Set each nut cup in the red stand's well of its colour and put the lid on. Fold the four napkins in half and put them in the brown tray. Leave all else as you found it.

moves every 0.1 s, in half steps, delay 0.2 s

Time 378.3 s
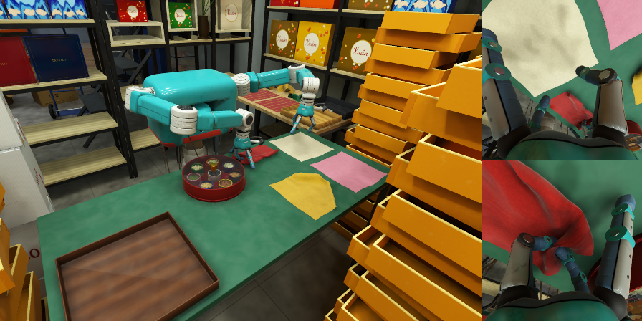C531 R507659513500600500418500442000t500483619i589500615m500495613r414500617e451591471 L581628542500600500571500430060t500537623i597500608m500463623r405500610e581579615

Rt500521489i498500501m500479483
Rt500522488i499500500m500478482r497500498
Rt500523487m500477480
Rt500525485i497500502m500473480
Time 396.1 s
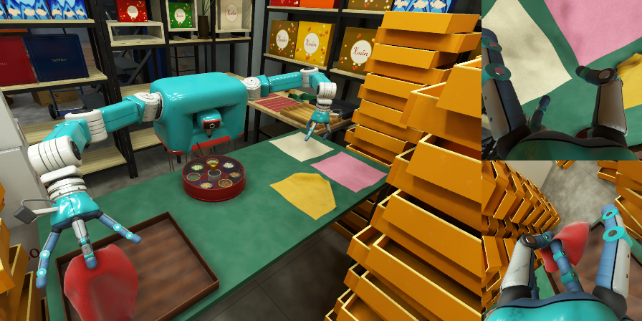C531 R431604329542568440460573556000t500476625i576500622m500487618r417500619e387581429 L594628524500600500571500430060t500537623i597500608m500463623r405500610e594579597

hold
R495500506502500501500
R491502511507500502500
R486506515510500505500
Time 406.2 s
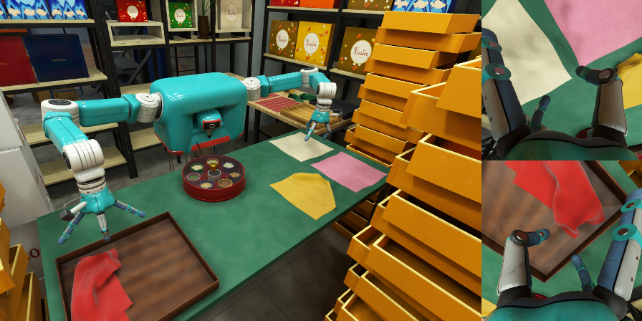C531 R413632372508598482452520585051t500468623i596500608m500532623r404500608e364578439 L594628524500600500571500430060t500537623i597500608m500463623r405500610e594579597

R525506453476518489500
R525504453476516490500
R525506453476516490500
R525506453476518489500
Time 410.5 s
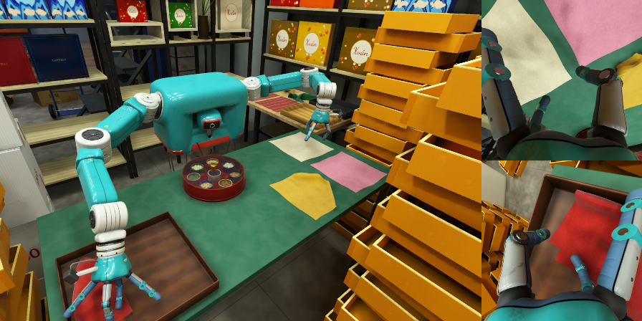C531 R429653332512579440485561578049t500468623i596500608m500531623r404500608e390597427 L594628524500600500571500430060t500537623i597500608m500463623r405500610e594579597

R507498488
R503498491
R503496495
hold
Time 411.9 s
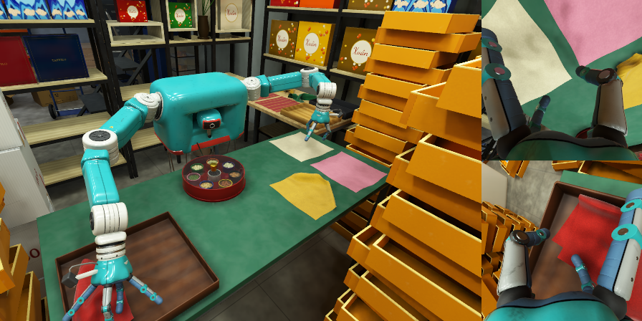C531 R431650329512579440485561578051t500468623i596500608m500532623r404500608e395598427 L594628524500600500571500430060t500537623i597500608m500463623r405500610e594579597

R498474521
R497480526
R495482526
R495482526
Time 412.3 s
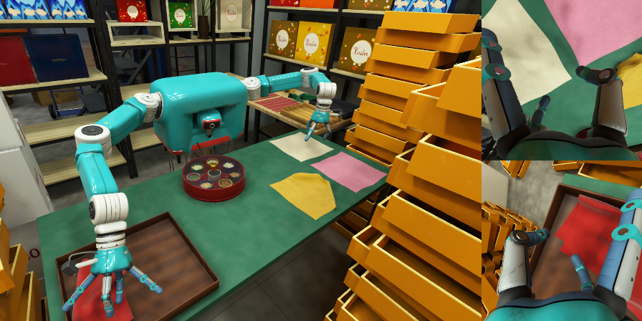C531 R431645333512579440485561578050t500468623i596500608m500531623r404500608e390594427 L594628524500600500571500430060t500537623i597500608m500463623r405500610e594579597

R497484524
R498488520
R500490513
R498492509
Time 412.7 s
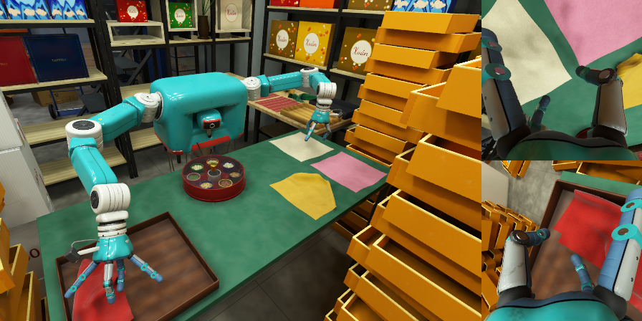C531 R430642338512579440485561578050t500468623i596500608m500531623r404500608e383591429 L594628524500600500571500430060t500537623i597500608m500463623r405500610e594579597

hold
hold
hold
R502502499
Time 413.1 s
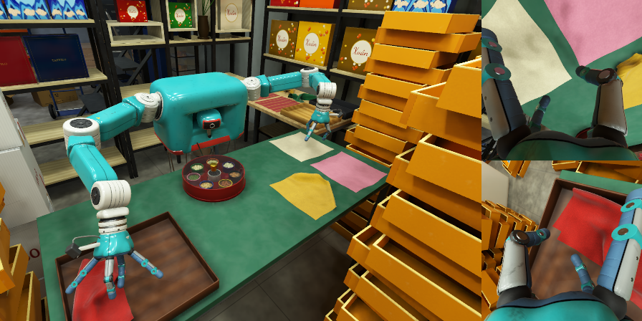C531 R430641339512579440485561578050t500468623i596500608m500531623r404500608e381590429 L594628524500600500571500430060t500537623i597500608m500463623r405500610e594579597

R503506497496500499500
R505512494493500498500
R504516493493500498500
R506518492493500498500
R506516492494500500500
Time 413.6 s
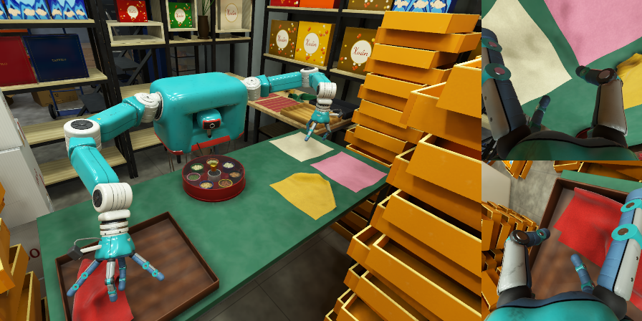C531 R431643338512577438485563576050t500468623i596500608m500531623r404500608e382591429 L594628524500600500571500430060t500537623i597500608m500463623r405500610e594579597

R507518494494500500500
R505518494493500498500
R501518496
R501514496498500499500
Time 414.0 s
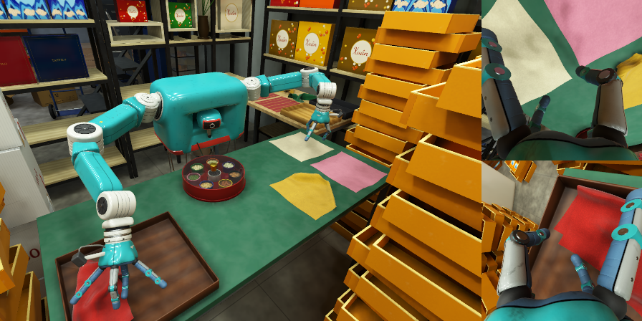C531 R432647336513574434486567573050t500468623i596500608m500531623r404500608e384594429 L594628524500600500571500430060t500537623i597500608m500463623r405500610e594579597

R500512500
R501510502
R500506500
R500502500
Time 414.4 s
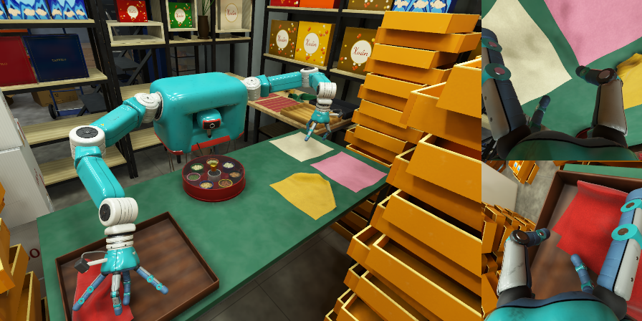C531 R433651335513573433486569572050t500468623i596500608m500531623r404500608e384596428 L594628524500600500571500430060t500537623i597500608m500463623r405500610e594579597

R499500498m500501500
R501498496
R502498493
R503498491498500501500
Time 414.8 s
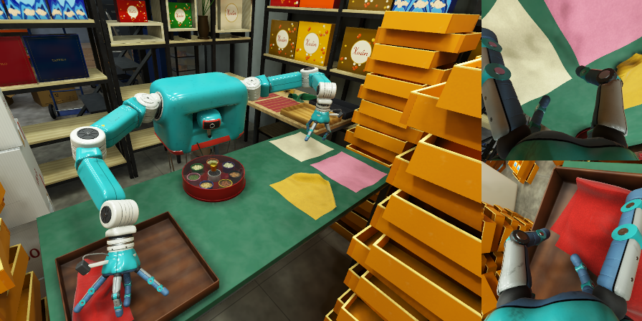C531 R433653335513573433486569571048t500468623i596500608m500530623r404500608e385597428 L594628524500600500571500430060t500537623i597500608m500463623r405500610e594579597

R503498491m500503500
R505498490
R505496488
R505496488m500503501
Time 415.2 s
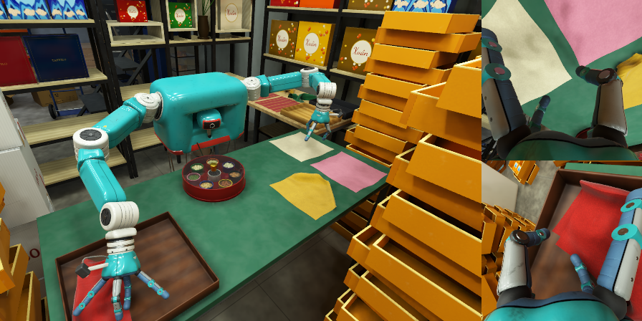C531 R434653333513573432486569571048t500468623i596500608m500530623r404500608e387598428 L594628524500600500571500430060t500537623i597500608m500463623r405500610e594579597

R503498489
R503498489
R503498491
R503498489m500503501
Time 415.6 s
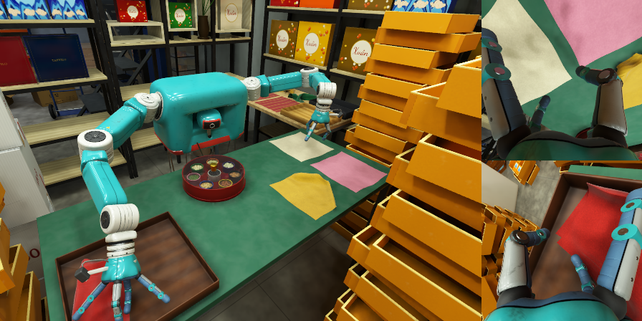C531 R434653331513573433486569571050t500468623i596500608m500532623r404500608e391599427 L594628524500600500571500430060t500537623i597500608m500463623r405500610e594579597

R503496491
R503498495
hold
hold
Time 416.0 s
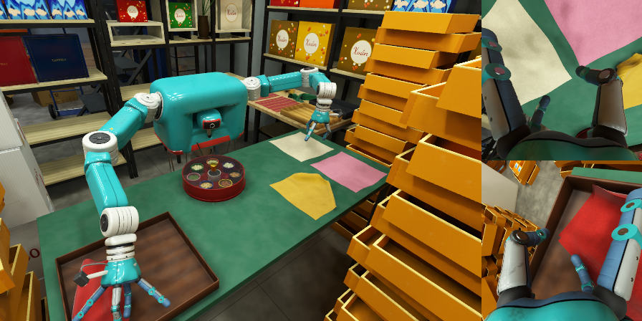C531 R435653328513573433486569571050t500468623i596500608m500532623r404500608e394600427 L594628524500600500571500430060t500537623i597500608m500463623r405500610e594579597

R499484502 L492498494500494500500t500495500m500505500r498500498
R498470509 L485500486500488500500
R496448516m500500501 L476500476500482500500t500496499m500505499r499500499
R497436524500498500500m500499500 L469502467500476500500t500488496i496500503m500517494r501500500
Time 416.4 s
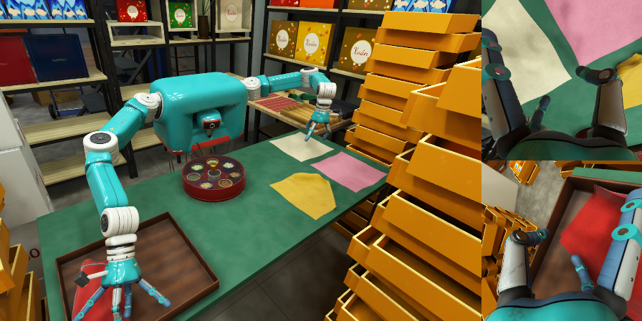C531 R435652328513573433486569571051t500468623i596500608m500533623r404500608e394599427 L594628523500600500572500431058t500536623i597500608m500464623r405500610e594579596

R503436539505496503500m500498499 L463504461499472498500t500499500i500500501m500501500r497500497
R512446555509492503500 L463504459499470498500t500503501r497500497
R520460567514486506500e469458509 L463504459500470500500r497500497
R524474574517484507500e474464510 L463504459500468500500r497500497
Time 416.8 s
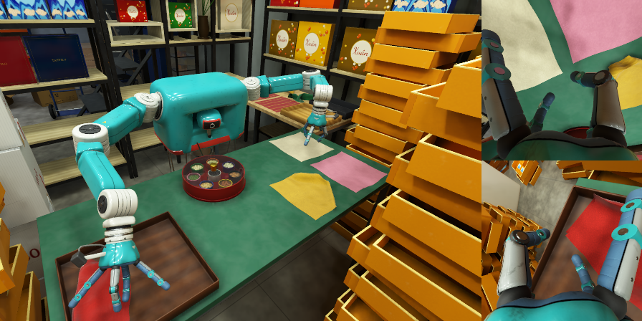C531 R436640333514573433485568572051t500468623i596500608m500533624r404500608e387592428 L588629517500600500583500444038t500526621i594500610m500475621r408500612e595580589

R527480575517484507500e481476508 L463504459500468500500
R527480575517484507500 L461504460500470500500
R526480574519482507500 L461504460498470501500
R527482575519482507500 L463504459498470499500
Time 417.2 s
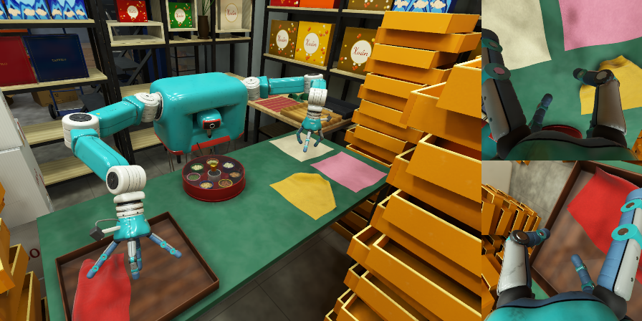C531 R441634348517581443474559576050t500468623i596500608m500532623r404500608e381585430 L580631507500600501593500464050t500532623i596500609m500468623r407500612e595582578

R527480575517484507500 L463504459499470498500
R527480575517484507500 L461504460500470500500
R528480573519484507500 L463502459500470500500
R530482572519484507500 L463502459500468500500
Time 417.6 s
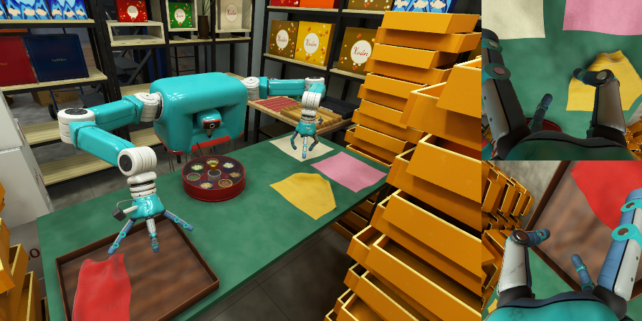C531 R447631365518588456461547579050t500468623i596500608m500532623r404500608e379581431 L572632498500600500599500486050t500532623i596500609m500468623r407500612e594584568

R531484574517482509500 L462504457500468500500
R533484574517484507500 L463504459498470499500
R535484573514490506500 L461504460498470499500
R534486571511496507500 L461506460500470500500
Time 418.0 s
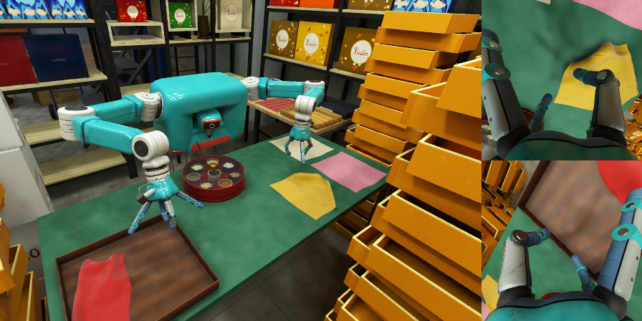C531 R454628381518594471449534579050t500468623i596500608m500532623r404500608e381579431 L563634489500600501600500510050t500532623i596500609m500468623r407500612e590585556

R536488571511500507500 L463508459500470500500
R538490572511500507500 L466514462498470501500
R538488572511500507500e536484495 L468522464498474501500
R538490572511500507500e538488495 L469528466500478500500
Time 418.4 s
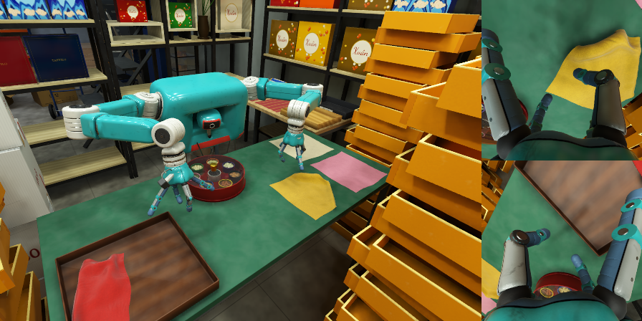C531 R462625396514597480444524579050t500468623i596500608m500532623r404500608e386577430 L555635480500600501595500532050t500532623i596500609m500468623r407500612e585586546

R540490569509500508500e544490495 L471532467500480500500
R540492569509500508500e544496495 L474536470499482498500
R540490571511500507500e547496496 L479534477500484500500
R540488569510500505500 L484526482498488501500
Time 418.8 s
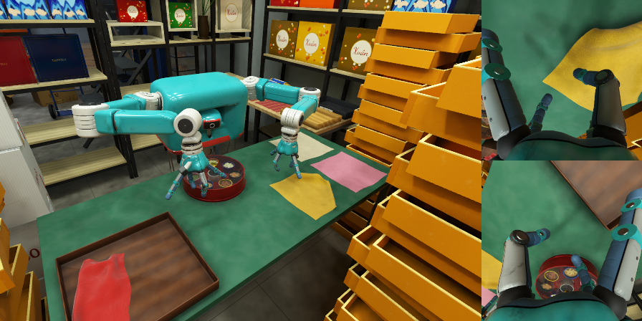C531 R471624411509599487443516581050t500468623i596500608m500532623r404500608e394575428 L549642472500600500588500548050t500532623i596500609m500468623r407500612e580590538

R538490572510500505500 L488518487498492501500
R538492570509500508500 L491510492500496500500
R534492559508500506500 L497504497499498498500
R527492548507500504500
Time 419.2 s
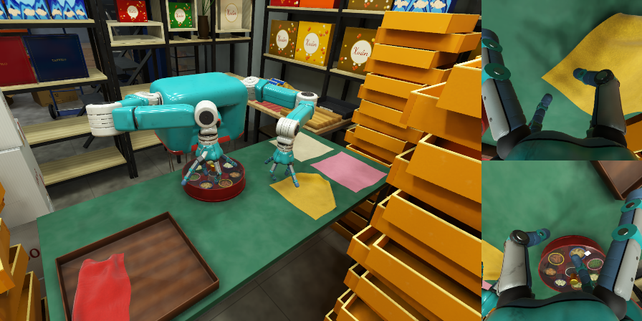C531 R480622427504600494442507582050t500468623i596500608m500532623r404500608e405574428 L545648467500600500582500557050t500532623i596500609m500468623r407500612e577593533

R519494534505500503500
R511496524
R505496511
R501496504500500500500
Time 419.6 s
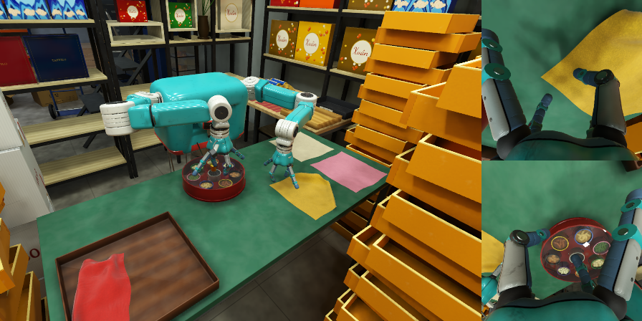C531 R486621437501600500442501582050t500468623i596500608m500532623r404500608e414573429 L545649467500600500582500557050t500532623i596500609m500468623r407500612e576594533

hold
hold
L498500501
L498506501
L498514499
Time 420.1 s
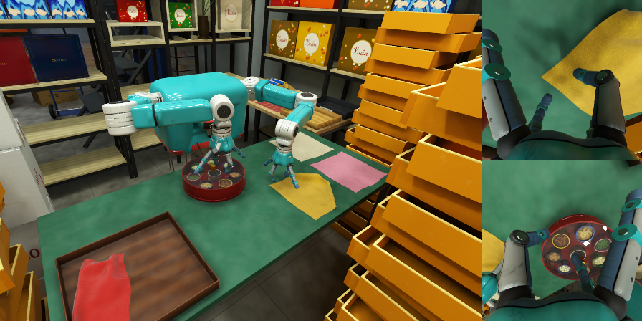C531 R487621439500600500442500582050t500468623i596500608m500532623r404500608e415573429 L545649467500600500582500557050t500532623i596500609m500468623r407500612e576594533

L498518499
L498522499
L498522501
L498520501
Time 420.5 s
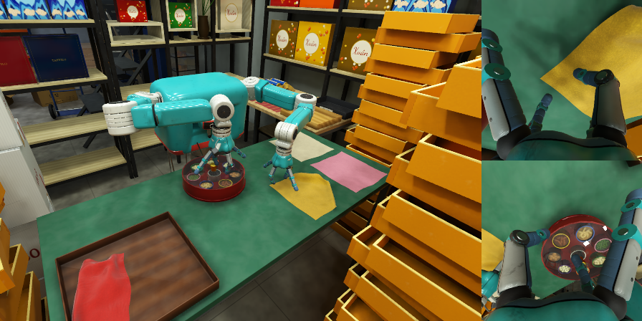C531 R487621439500600500442500582050t500468623i596500608m500532623r404500608e415573429 L544652466500600500582500557050t500532623i596500609m500468623r407500612e576595532

L498516501
L498510501
L501504502
L501502502
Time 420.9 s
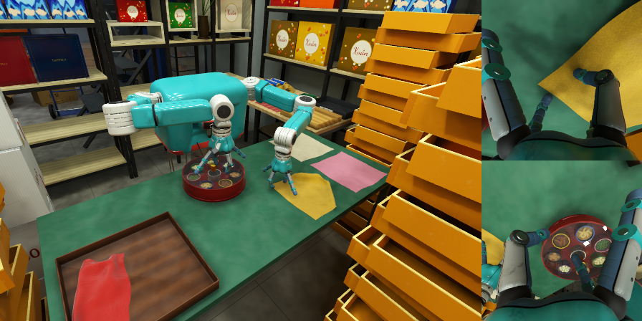C531 R487621439500600500442500582050t500468623i596500608m500532623r404500608e415573429 L544657466500600500582500557050t500532623i596500609m500468623r407500612e575598532

hold
hold
Lt500495500m500504500
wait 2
Lt500497500m500505500
Lt500499500m500505500
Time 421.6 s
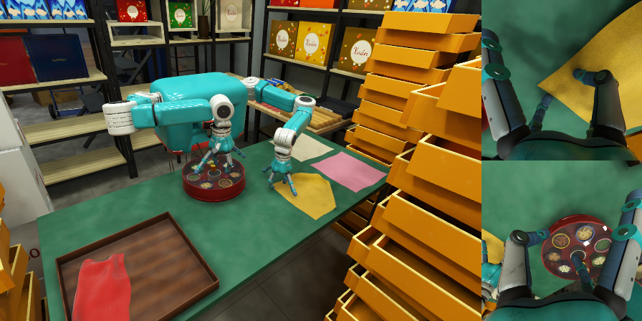C531 R487621439500600500442500582050t500468623i596500608m500532623r404500608e415573429 L544658466500600500582500557048t500531623i596500609m500469623r407500612e575598532

Lm500505500
Lm500505500
Lm500506500
hold
Lm500506499
Lm500507499
hold
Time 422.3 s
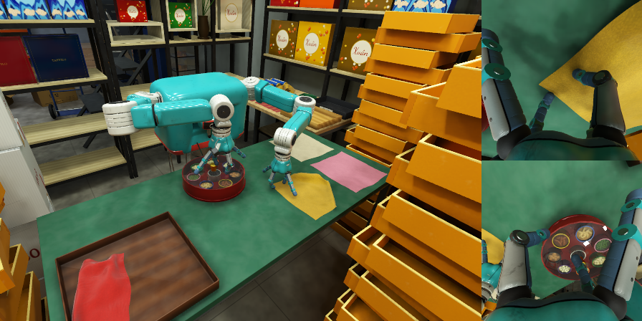C531 R487621439500600500442500582050t500468623i596500608m500532623r404500608e415573429 L544657466500600500582500557043t500530624i596500609m500473624r407500612e575598532

L501502504
Lm500505500
Lm500505500
Lt500501500m500505500
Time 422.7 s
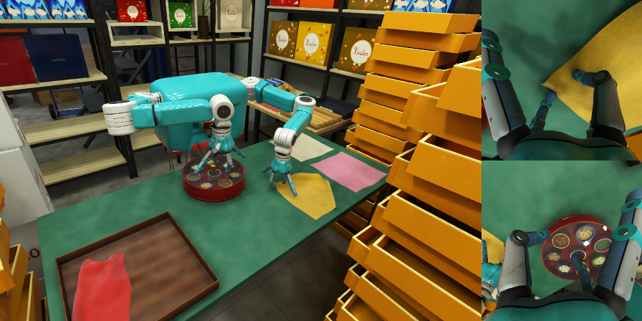C531 R487621439500600500442500582050t500468623i596500608m500532623r404500608e415573429 L544658466500600500582500557037t500529623i596500609m500479623r407500612e575598532

Lm500506500
Lm500506500
Lm500507499
Lm500508499
Lm500508499
Lm500507499
Lm500508499
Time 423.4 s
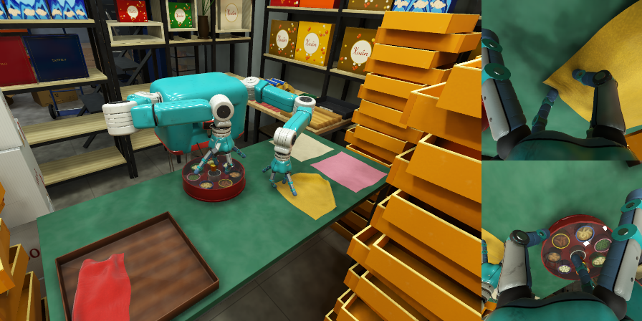C531 R487621439500600500442500582050t500468623i596500608m500532623r404500608e415573429 L544657466500600499582500557033t500530623i596500609m500484624r407500612e575598532

Lm500508499
Lm500508499
Lm500508499
Lm500510500
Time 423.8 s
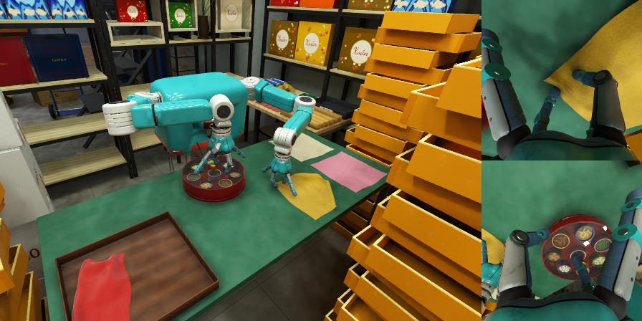C531 R487621439500600500442500582050t500468623i596500608m500532623r404500608e415573429 L544657466500600499582500557028t500530623i596500609m500488625r407500612e575598532

Lm500511500
Lt500499500m500511499
Lt500488496i498500502m500521485r498500498
Lt500478490i496500504m500535471r500500499
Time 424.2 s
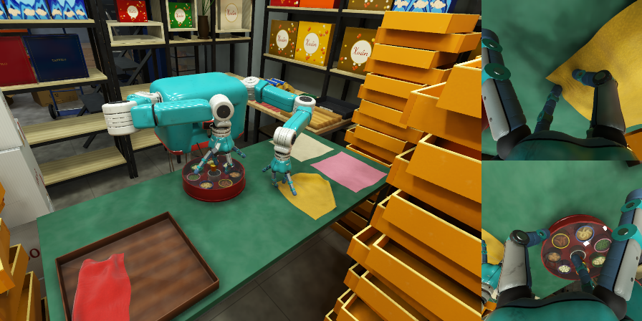C531 R486621439500600500442500582050t500468623i596500608m500532623r404500608e415573429 L544657466500600499582501557024t500530623i596500609m500493627r407500612e575598532

Lt500473486i495500504m500538463r503500502
Lt500479489i495500504m500527475r504500503
Li495500504r503500502
Lt500479488i495500504m500526474r501500501
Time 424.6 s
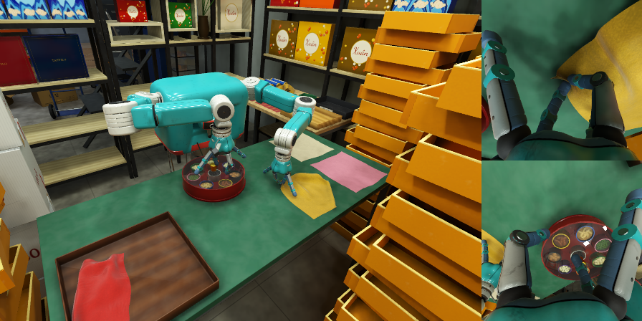C531 R487621438500600500442500582050t500468623i596500608m500532623r404500608e415573429 L544658466500600500582500557000t500521620i593500612m500510618r411500614e575598532

Li494500504m500527474
Lr499500499
Lt500478487i497500502m500527473
Lt500477487i496500502
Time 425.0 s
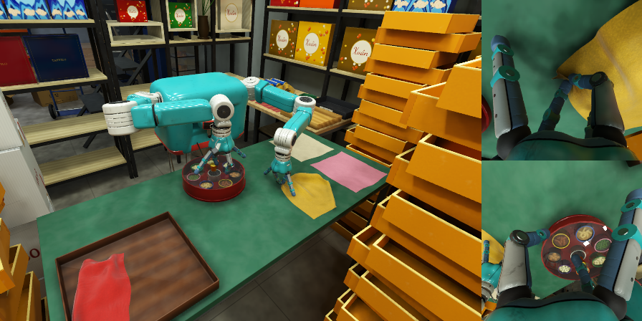C531 R487621439500600500442500582050t500468623i596500608m500532623r404500608e415573429 L544658466500600500582500557000t500522621i587500616m500512619r415500618e575598532

Lt500476487i496500502m500527472r503500502
Lr504500503
Lt500476486i497500502r504500502
Li496500502m500527471r501500500
